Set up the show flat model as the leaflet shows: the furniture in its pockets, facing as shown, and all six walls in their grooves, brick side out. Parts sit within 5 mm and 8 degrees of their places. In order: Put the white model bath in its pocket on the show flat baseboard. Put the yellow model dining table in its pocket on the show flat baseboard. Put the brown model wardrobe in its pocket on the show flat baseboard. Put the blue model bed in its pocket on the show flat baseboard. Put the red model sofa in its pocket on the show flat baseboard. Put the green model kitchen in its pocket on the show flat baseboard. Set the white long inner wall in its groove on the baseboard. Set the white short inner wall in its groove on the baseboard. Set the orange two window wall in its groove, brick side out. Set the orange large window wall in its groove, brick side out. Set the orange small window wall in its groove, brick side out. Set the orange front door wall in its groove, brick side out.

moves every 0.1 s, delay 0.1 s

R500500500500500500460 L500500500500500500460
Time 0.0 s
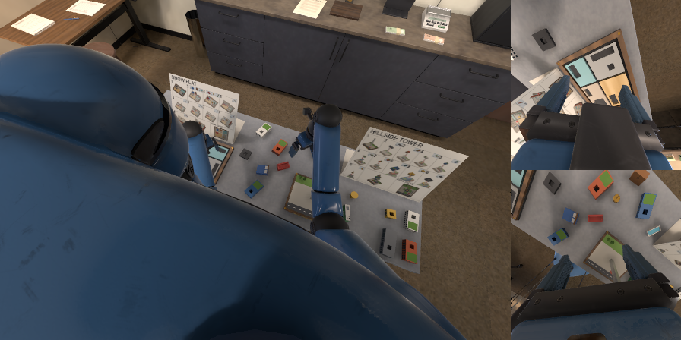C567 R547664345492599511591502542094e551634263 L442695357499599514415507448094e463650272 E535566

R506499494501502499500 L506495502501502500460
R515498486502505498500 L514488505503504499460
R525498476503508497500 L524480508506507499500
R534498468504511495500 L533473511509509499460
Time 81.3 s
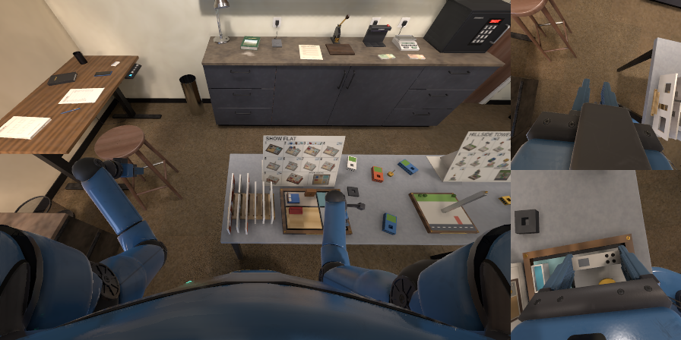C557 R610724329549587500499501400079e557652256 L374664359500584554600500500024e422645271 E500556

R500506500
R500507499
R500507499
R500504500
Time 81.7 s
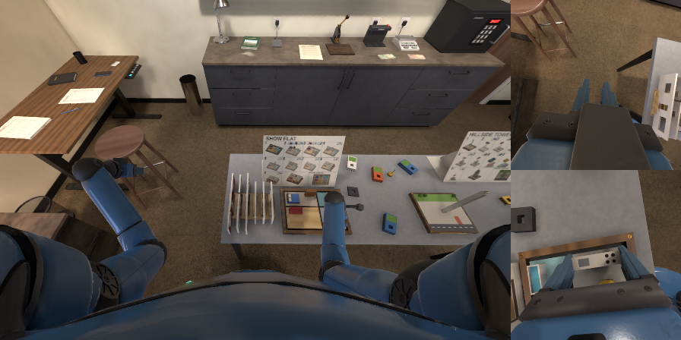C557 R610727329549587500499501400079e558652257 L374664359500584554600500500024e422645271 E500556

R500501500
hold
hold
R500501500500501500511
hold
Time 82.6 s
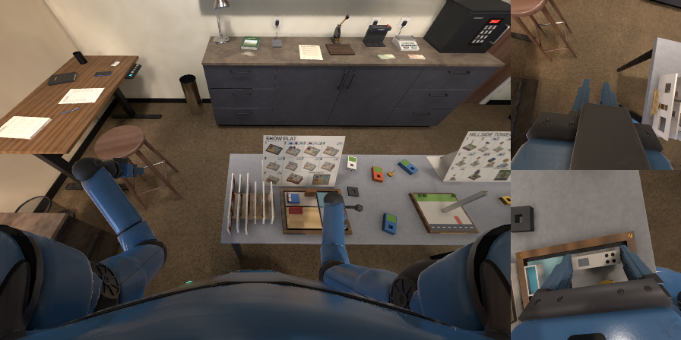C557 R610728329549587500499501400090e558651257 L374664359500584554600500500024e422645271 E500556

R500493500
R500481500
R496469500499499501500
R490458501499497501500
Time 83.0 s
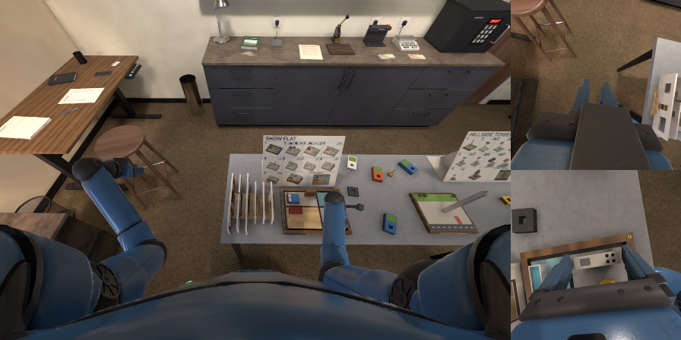C557 R610723329549587500499501400090e557652255 L374664359500584554600500500024e422645270 E500556

R480456503499493502460
R468461505498489503460
R458471507498486504460
R451482507497484505500
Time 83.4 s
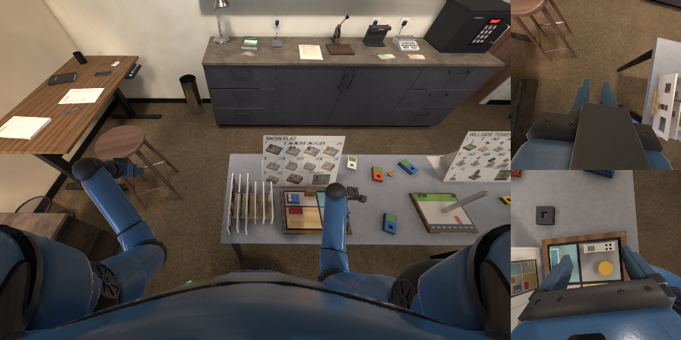C557 R601706331547588504509500400090e555652251 L374664359500584554600500500024e422645271 E500556

R448491508497482505500
R446497509498481504500
R446500508499482504500
R447500508499482504460
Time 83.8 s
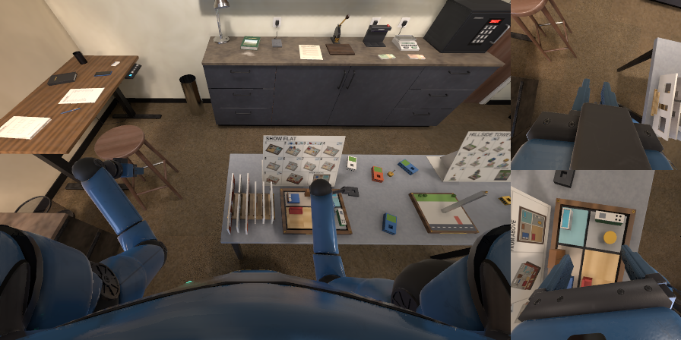C557 R579701334539591512535497406083e553653247 L374664359500584554600500500024e422645271 E500556

R447501509500481504460
R446501509500481504470
R446501509500481503500
R446500509501481502500
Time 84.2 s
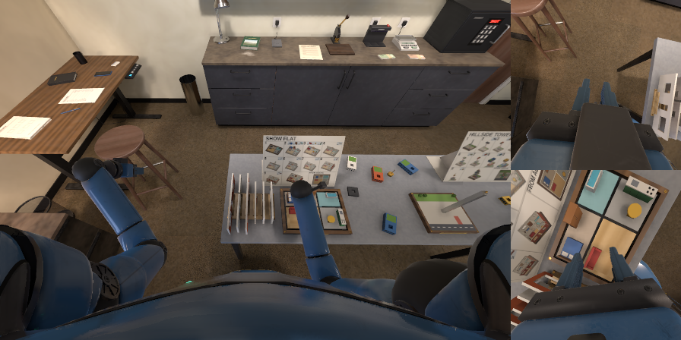C557 R556701338530593521559499419050e552653247 L374664359500584554600500500024e422645271 E500556

R446500509502481502500
R445500509502481501500
R446501508502481501500
R446500508502481501500
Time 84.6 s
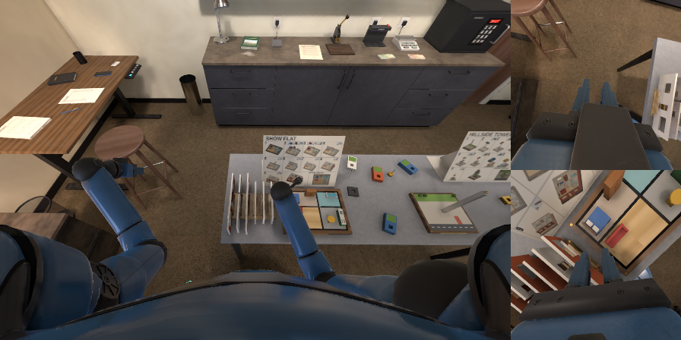C557 R532701342522593530579501439024e550652250 L374664359500584554600500500024e422645271 E500556

R446500508503481500500
R446500509504481500500
R447501508504482499500
R448501508504482499500
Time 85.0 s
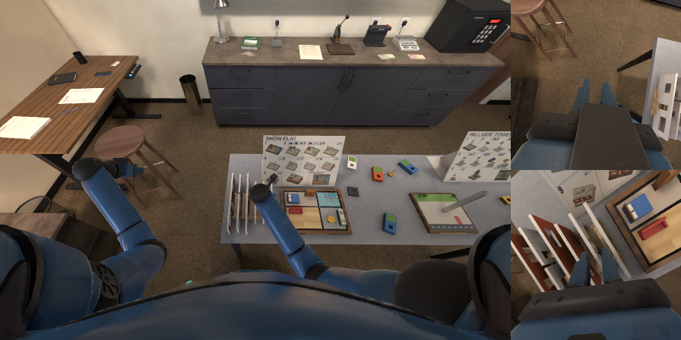C557 R506701346511591540595503468024e543651257 L374664359500584554600500500024e422645271 E500556

R449502508504483498500
R451505508504484498500
R460510506504486499500
R474515504503491499500
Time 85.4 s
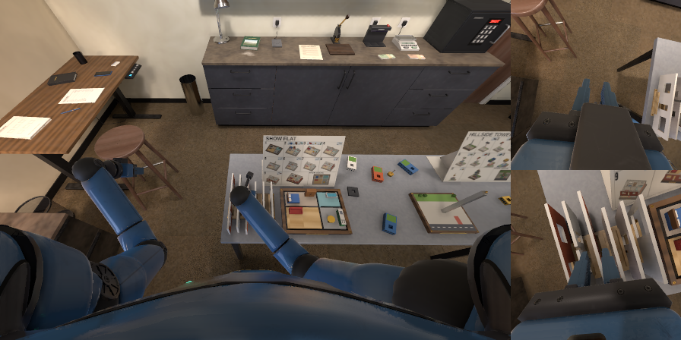C557 R486703349504588547599501489024e536649262 L374664359500584554600500500024e422645271 E500556

R487513502502495500500
hold
R500501499
hold
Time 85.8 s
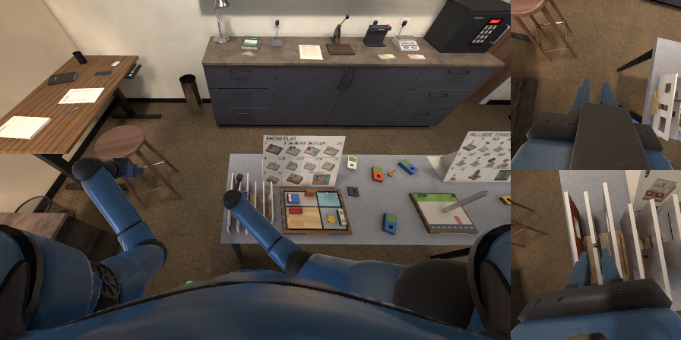C557 R479707351501587550600500499024e533648263 L374664359500584554600500500024e422645270 E500556

hold
R499510500
R499520500
R499520499
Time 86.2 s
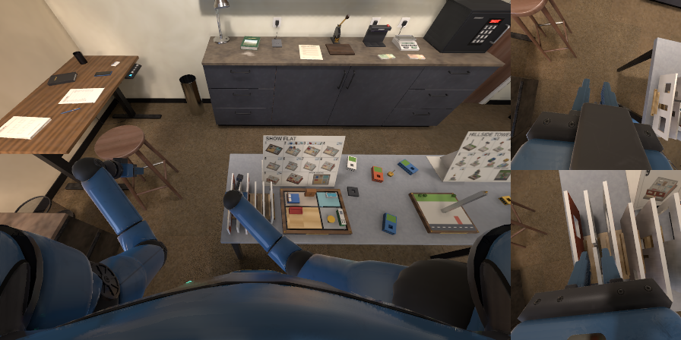C557 R479709351500587550600500499024e533648264 L374664359500584554600500500024e422645271 E500556

R500516499
R500509500
hold
R500499500
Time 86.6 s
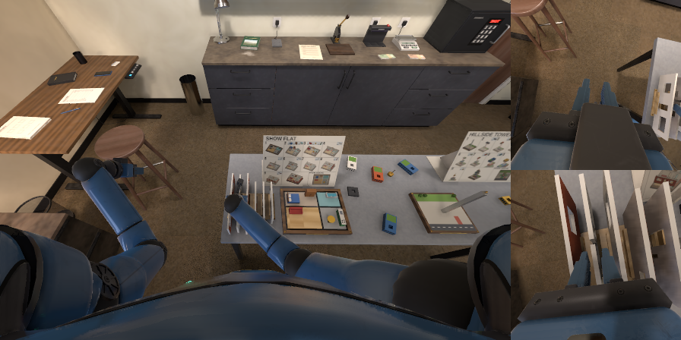C557 R479716350500587550600500499024e532648265 L374664359500584554600500500024e422645271 E500556

R500499500500499500476
hold
hold
hold
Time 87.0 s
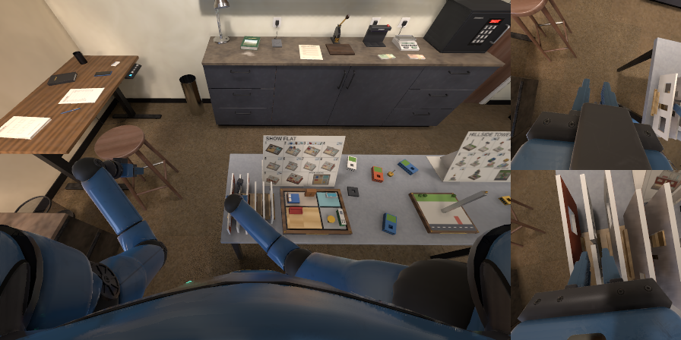C557 R479716350500587550600500500017e532648265 L374664359500584554600500500024e422645271 E500556

hold
hold
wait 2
R501488500
R501474499
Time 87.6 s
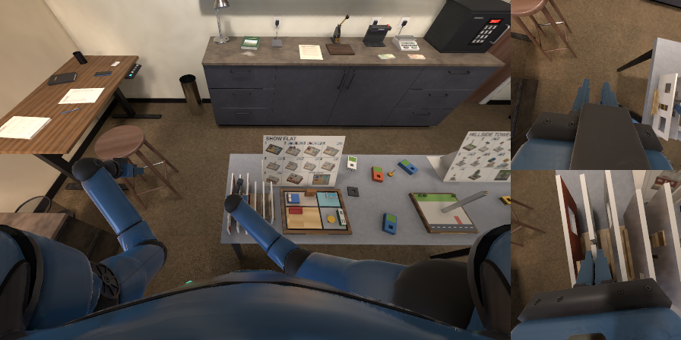C557 R479716350500587550600500500007e532648264 L374664359500584554600500500024e422645271 E500556

R502460498499501500500
R505452496499503500500
R510448493500505500500
R515450489500507500500
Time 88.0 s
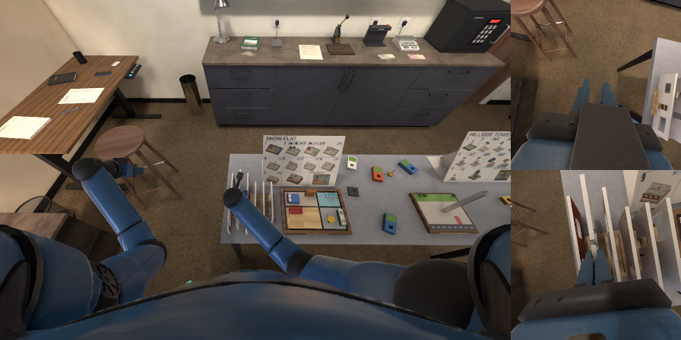C557 R480700350500587549600501498007e534649262 L374664359500584554600500500024e422645271 E500556

R525459481500511499500
R534470475500515499500
R540483471500518500500
R543494471499519500500
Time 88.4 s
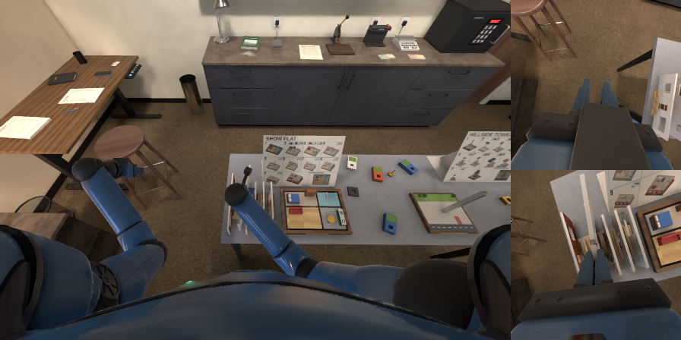C557 R490682342508587549598501482007e539651257 L374664359500584554600500500024e422645270 E500556

R544499475499519499500
R543501480500520499500
R543501484500520499500
R543500487499519500500
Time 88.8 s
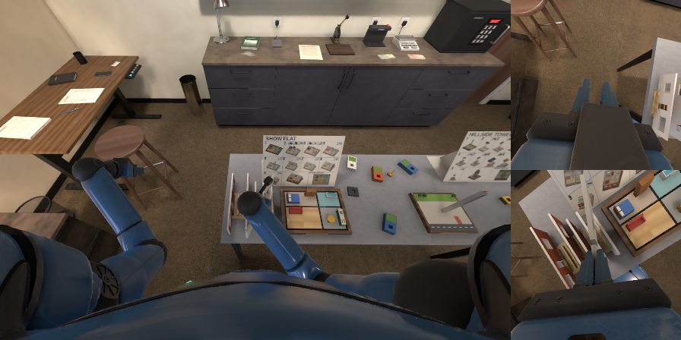C557 R511680330523587543587501452007e549653247 L374664359500584554600500500024e422645271 E500556

R543500491499519500500
R543500494500520499500
R542500497500520499500
R542500499500519500500
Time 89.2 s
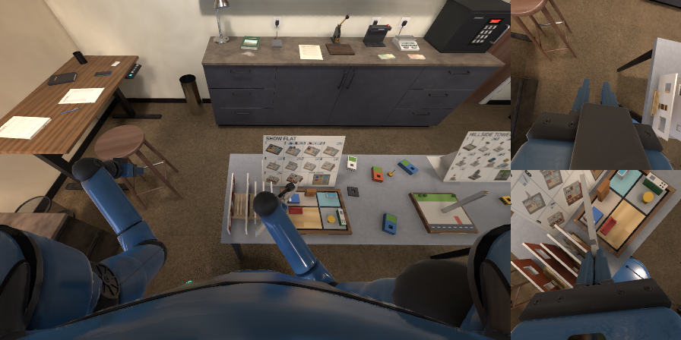C557 R527680326533588535572501431007e552653243 L374664359500584554600500500024e422645271 E500556

R542500503500519500500
R542500506500519499500
R541499510499519499500
R541499514500519500500
